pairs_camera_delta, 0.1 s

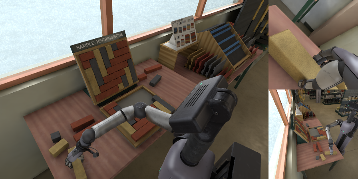R -310 400 866, -6 75 66, -85 32 -43, 43, tips 13 12 105, 17 67 106, 3 67 105, -11 67 102. Base. Camera 1720, 6 -75 -66

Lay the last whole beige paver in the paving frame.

position x=+1 y=-6 z=-5 rotation rx=+0.0 ry=+0.1 rz=+0.1 grip=-15 thumb thumb_x=+2 thumb_y=+30 thumb_z=-8 index index_x=+0 index_y=-18 index_z=-4 middle middle_x=+0 middle_y=-11 middle_z=-2 ring ring_x=+0 ring_y=-3 ring_z=-1 | base forward=+0 left=+0 turn_left=+0.0
